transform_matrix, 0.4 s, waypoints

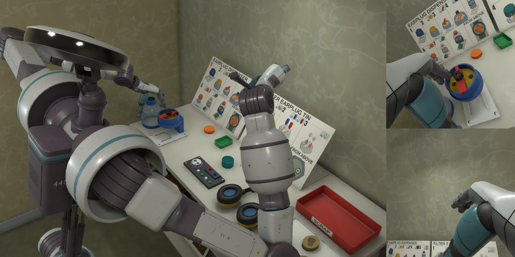R 641 -70 561, 39 74 -55, 89 -15 43, 119, tips 21 -14 152, 30 130 154, 6 130 155. L 544 521 182, 0 0 -100, -100 -8 0, 119, tips 21 12 152, 34 -130 154, 9 -127 155. Camera -253 -874 1193, 49 65 -58, 80 -60 0
right matrix: -0.235 0.888 0.395 0.641 0.658 -0.154 0.737 -0.070 0.715 0.433 -0.548 0.561; gripper: 0.119; thumb: 0.021 -0.014 0.152; index: 0.030 0.130 0.154; middle: 0.006 0.130 0.155
left matrix: 0.083 -0.997 0.003 0.544 -0.997 -0.083 0.000 0.521 0.000 -0.003 -1.000 0.182; gripper: 0.119; thumb: 0.021 0.012 0.152; index: 0.034 -0.130 0.154; middle: 0.009 -0.127 0.155

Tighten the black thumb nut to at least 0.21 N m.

right matrix: -0.233 0.887 0.398 0.641 0.660 -0.156 0.735 -0.070 0.715 0.434 -0.549 0.561
left matrix: 0.327 -0.945 0.003 0.557 -0.945 -0.327 -0.002 0.516 0.003 -0.002 -1.000 0.183; gripper: 0.087; thumb: 0.022 -0.007 0.154; index: 0.034 -0.114 0.155; middle: 0.009 -0.109 0.155
